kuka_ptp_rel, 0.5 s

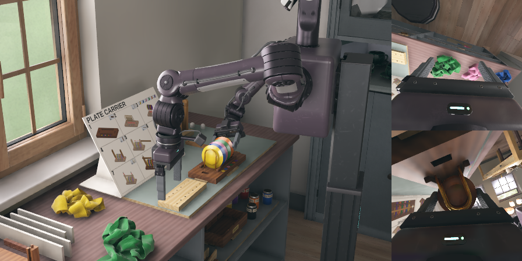R joints 69 74 -114 91 -22 53 47, 389 -250 87, 0 89 -46, -94 16 31, 94. L joints 16 121 -27 112 -70 24 104, 332 506 286, 0 0 -100, 0 100 0, 110. Torso joints 777. Base. Camera -159 1765 973, 29 -88 -36, -95 -32 0

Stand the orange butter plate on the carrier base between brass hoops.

R: PTP_REL {A1 -1.13, A2 -0.87, A3 0.25, A4 -1.12, A5 1.26, A6 0.70, A7 0.05}
R: GRIP(87.8)
L: PTP_REL {A1 -0.19, A2 -0.06, A3 0.21, A4 -0.10, A5 -0.07, A6 0.01, A7 0.01}
